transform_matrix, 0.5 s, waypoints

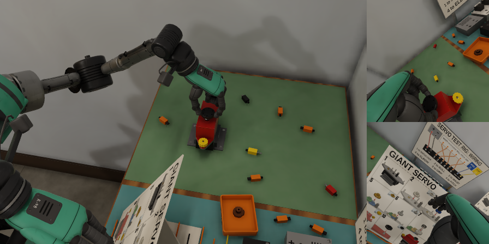R 486 -104 1053, 0 0 -100, 100 0 0, 96, tips 15 -12 123, 21 106 124, 4 106 125, -13 107 122, -28 104 102. L 622 361 922, 0 0 -100, -100 -1 0, 18, tips 15 -23 124, 16 -67 125, 7 -45 63, -10 -42 56, -22 -42 51. Base. Camera 727 -358 1645, -16 67 -72, 98 22 -1
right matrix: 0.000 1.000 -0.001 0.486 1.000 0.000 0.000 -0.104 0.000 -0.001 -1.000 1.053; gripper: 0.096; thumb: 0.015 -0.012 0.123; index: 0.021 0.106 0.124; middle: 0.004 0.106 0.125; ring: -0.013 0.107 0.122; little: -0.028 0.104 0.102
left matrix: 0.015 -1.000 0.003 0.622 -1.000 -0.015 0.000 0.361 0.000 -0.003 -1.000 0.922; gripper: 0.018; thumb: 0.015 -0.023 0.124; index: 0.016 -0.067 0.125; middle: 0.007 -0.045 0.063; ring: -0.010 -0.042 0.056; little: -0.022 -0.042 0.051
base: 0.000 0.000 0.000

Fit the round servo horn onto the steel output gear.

right matrix: 0.000 1.000 0.003 0.486 1.000 0.000 -0.001 -0.104 -0.001 0.003 -1.000 1.053
left matrix: 0.015 -1.000 0.003 0.622 -1.000 -0.015 0.000 0.360 0.000 -0.003 -1.000 0.910; gripper: 0.003; thumb: 0.016 -0.043 0.119; index: 0.018 -0.048 0.120; little: -0.021 -0.041 0.051
base: 0.000 0.000 0.001
